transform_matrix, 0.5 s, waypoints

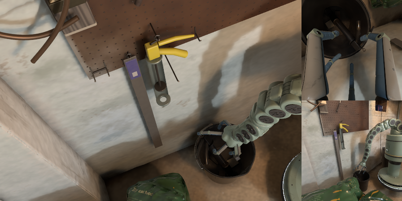R 541 6 346, 36 -10 -93, 82 -43 37, 145, tips 0 -72 192, 51 -16 192, 63 86 188, -34 46 193, -42 -14 190. Camera 414 569 1821, 31 -38 -87, -90 -42 -14
matrix: 0.435 0.824 0.362 0.541 0.898 -0.428 -0.104 0.006 0.069 0.370 -0.926 0.346; gripper: 0.145; thumb: 0.000 -0.072 0.192; index: 0.051 -0.016 0.192; middle: 0.063 0.086 0.188; ring: -0.034 0.046 0.193; little: -0.042 -0.014 0.190

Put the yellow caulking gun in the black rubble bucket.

matrix: 0.435 0.825 0.362 0.541 0.898 -0.428 -0.104 0.006 0.069 0.370 -0.926 0.346; gripper: 0.153; thumb: 0.000 -0.073 0.192; index: 0.053 -0.017 0.191; middle: 0.049 0.067 0.195; ring: -0.056 0.077 0.187; little: -0.048 -0.016 0.191
